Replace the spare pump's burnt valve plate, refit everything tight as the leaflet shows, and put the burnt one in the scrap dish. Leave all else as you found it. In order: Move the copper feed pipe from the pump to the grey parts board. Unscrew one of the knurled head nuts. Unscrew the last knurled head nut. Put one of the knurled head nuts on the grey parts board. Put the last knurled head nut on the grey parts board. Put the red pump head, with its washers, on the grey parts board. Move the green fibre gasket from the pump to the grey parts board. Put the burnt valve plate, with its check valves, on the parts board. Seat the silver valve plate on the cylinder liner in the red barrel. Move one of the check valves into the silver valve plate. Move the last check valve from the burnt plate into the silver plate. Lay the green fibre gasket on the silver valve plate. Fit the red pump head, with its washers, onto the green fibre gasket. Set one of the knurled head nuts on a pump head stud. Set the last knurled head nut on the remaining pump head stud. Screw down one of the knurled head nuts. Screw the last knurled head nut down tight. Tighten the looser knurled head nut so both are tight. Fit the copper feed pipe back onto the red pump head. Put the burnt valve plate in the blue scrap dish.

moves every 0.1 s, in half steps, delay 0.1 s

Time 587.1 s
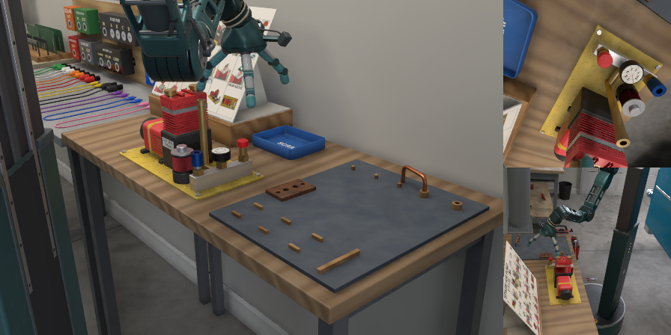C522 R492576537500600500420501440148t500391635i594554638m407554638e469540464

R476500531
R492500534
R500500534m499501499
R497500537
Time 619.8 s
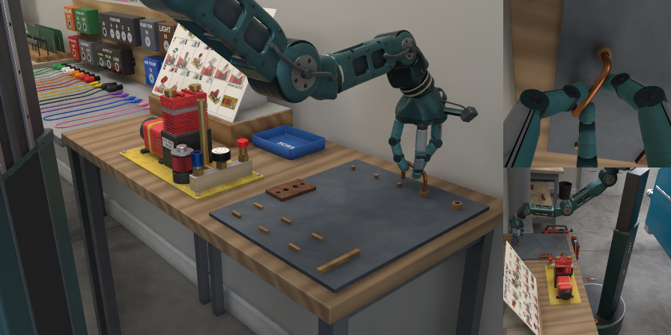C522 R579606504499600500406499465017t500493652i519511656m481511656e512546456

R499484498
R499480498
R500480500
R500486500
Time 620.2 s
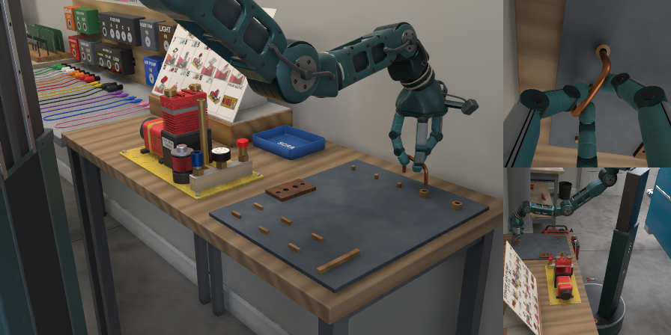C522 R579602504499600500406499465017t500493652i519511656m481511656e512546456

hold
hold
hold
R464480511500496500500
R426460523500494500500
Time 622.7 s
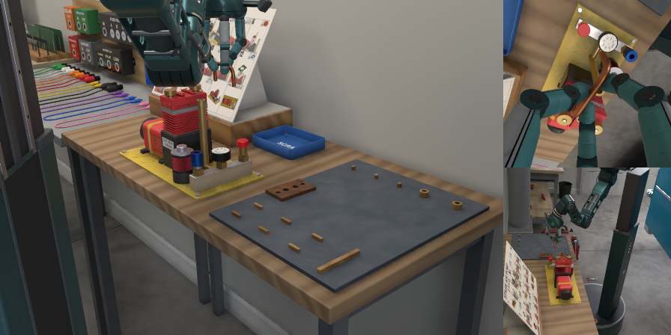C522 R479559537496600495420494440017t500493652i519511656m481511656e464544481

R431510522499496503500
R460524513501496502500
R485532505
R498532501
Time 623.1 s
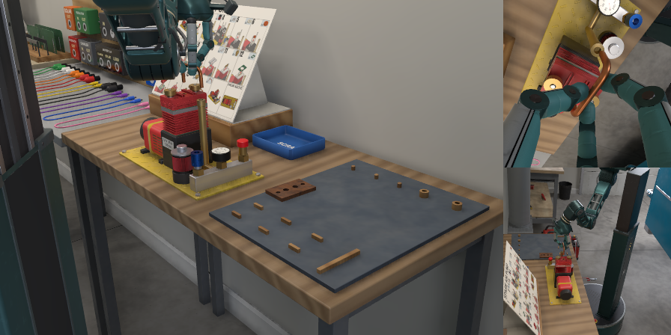C522 R466562541495600494422493438017t500493652i519511656m481511656e458544481

R502520499
R500506500
hold
hold
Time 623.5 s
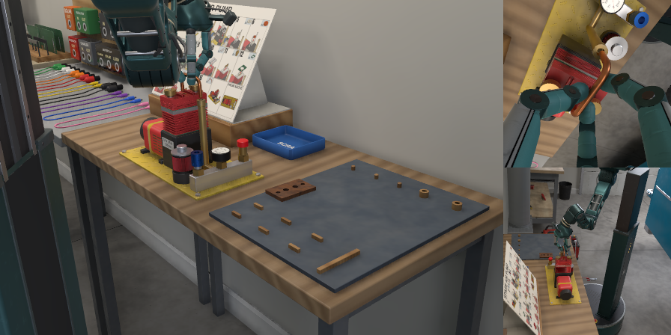C522 R466566541495600495422493438017t500493652i519511656m481511656e458545480

R500502500
R503504501
R503506501
R500506500
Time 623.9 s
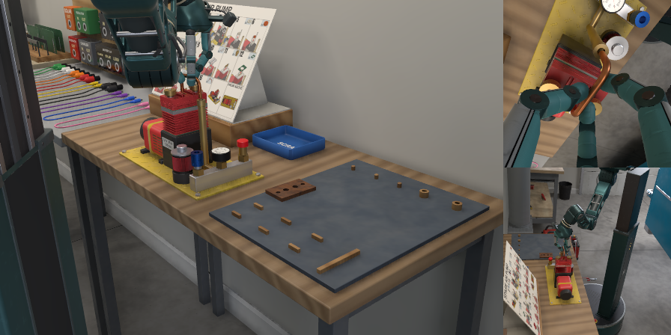C522 R466566541495600495422493438017t500493652i519511656m481511656e459546479

R500506500
R500506500
R499504498
R499504498
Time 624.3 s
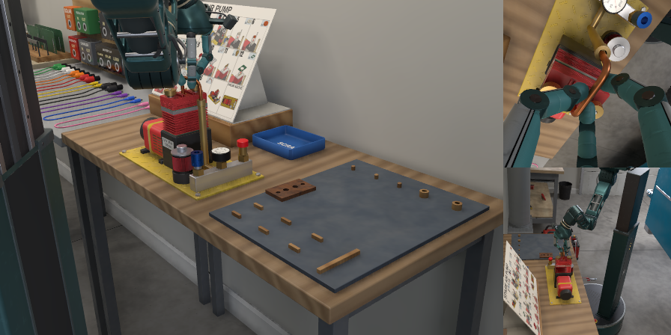C522 R466568541495600495422493438017t500493652i519511656m481511656e459546479

hold
hold
hold
R500502500
R500504500
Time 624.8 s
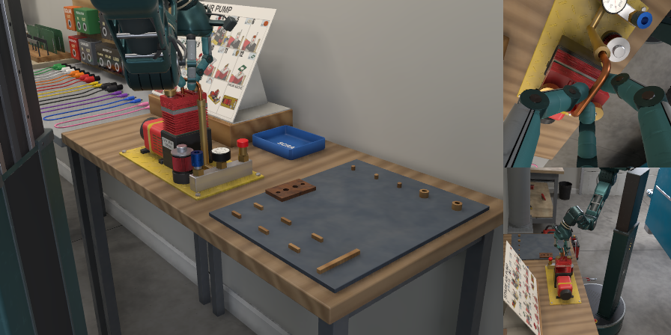C522 R466568541495600495422493438017t500493652i519511656m481511656e459546479

R500504500
R500502500
R500502500
hold
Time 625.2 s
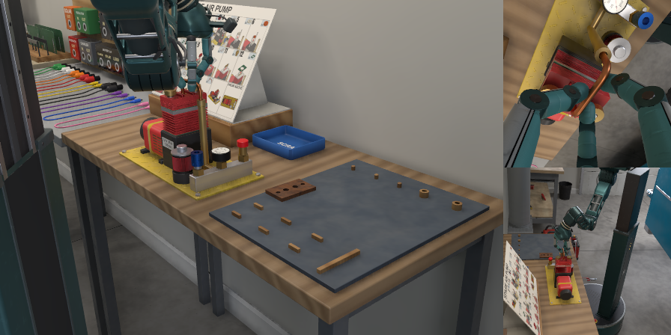C522 R466569541495600495422493438017t500493652i519511656m481511656e459547478

hold
Rt500495500i509505501m492505501
Rt500491498i509505500m491505500
Rt500491498i508504499m492505499
Rt500489499i506504499m493504499
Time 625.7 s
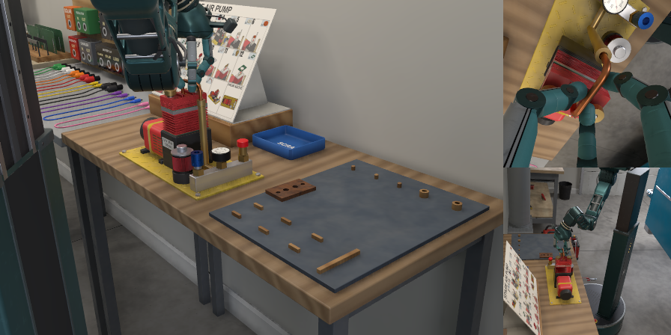C522 R466569541495600495422493438030t500487650i526515656m475514656e459547478

Rt500494502i502501498m497502498
Rt500498503
Rt500502502i500500498m500500498
hold
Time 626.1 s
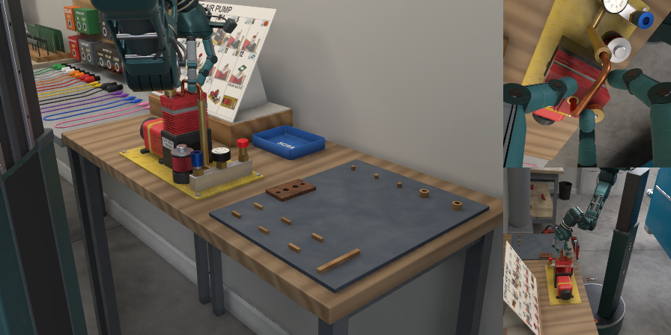C522 R466569541495600495422493438040t500480652i528516654m472516654e459547478

Ri500500499
Ri500500499
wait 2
R500492500
R500484500
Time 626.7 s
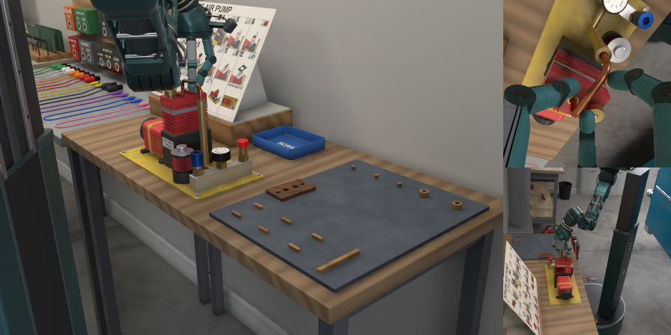C522 R466569541495600495422493438039t500482652i528516653m472516653e459546479

R500480500
R499482498501500497500
R496486495505502494500
R496490493510502493500
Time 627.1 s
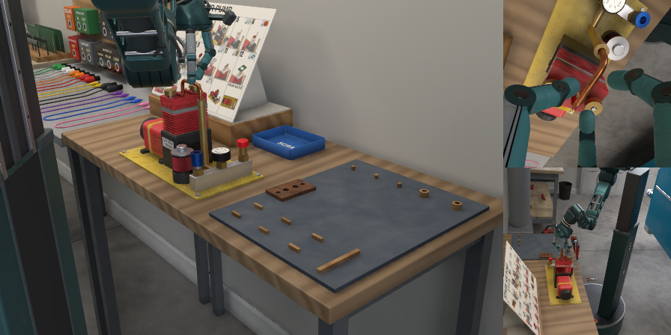C522 R466565541497600496422495438039t500482652i528516653m472516653e458546479

R496494493508500493500
hold
R500500500
hold
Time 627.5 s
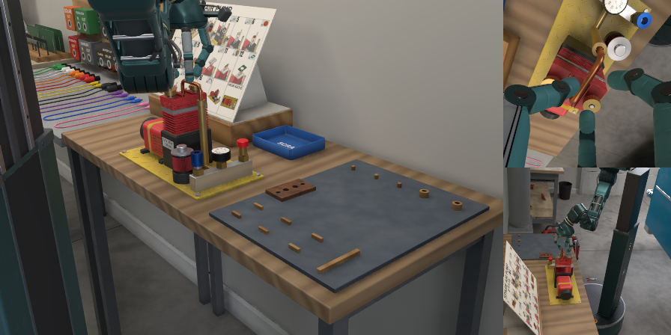C522 R466564540500600500422500438039t500482652i528516653m472516653e456547478

hold
hold
Rt500504500i495497500m505497499
hold
Rt500505500m505497500
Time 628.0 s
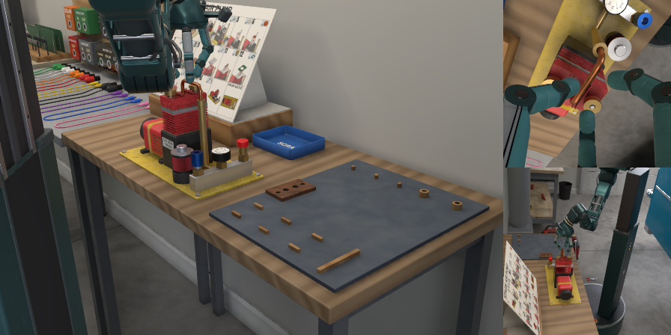C522 R466564541500600500422500438034t500484652i526515653m474515653e457547478

Rt500505500i495497500m504498500
Rt500505500i495497500m504498500
Rt500505500m505497500
Rt500505500i495497500
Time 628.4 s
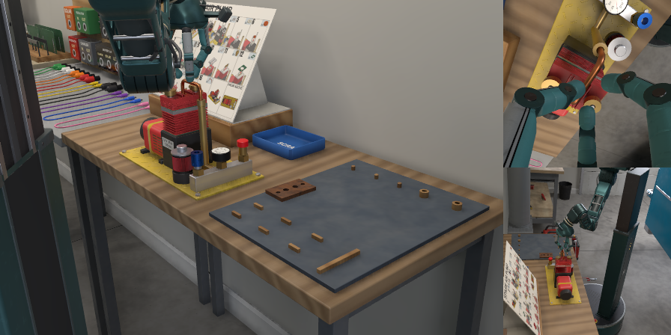C522 R466564541500600500422500438022t500490652i520512653m479512652e457547478

Rt500505500i495497500m504498500
Ri495497500m505497500
Ri495497500
Ri495497500m505497500
